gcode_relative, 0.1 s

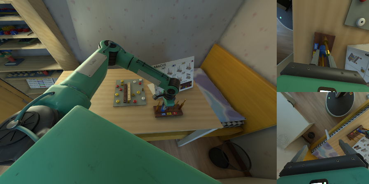R 375 -419 463, 0 0 -100, 0 100 0, 110. L 500 22 86, 0 0 -100, 85 53 0, 25. Base. Head 27 51. Camera 123 32 657, 56 29 -78, 45 -89 0

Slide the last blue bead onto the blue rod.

T2 G91 G1 X-0.3 Y0.2 Z-1.4 A0.0 B0.0 C0.0 S0.0
